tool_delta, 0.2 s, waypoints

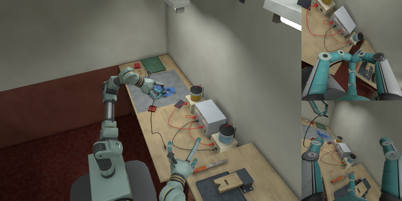R 101 801 557, 36 7 93, 93 1 -36, 142, tips 0 -82 147, 71 41 147, -71 41 147. L 3 815 959, 74 67 8, 66 -75 7, 1, tips 0 7 130, 9 -4 133, -9 -4 132. Base. Camera 1285, -5 67 74, 100 8 0

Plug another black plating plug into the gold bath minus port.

R500500500500500500500 L542456533504503498499t500498498i490504493m510504493 B500500500
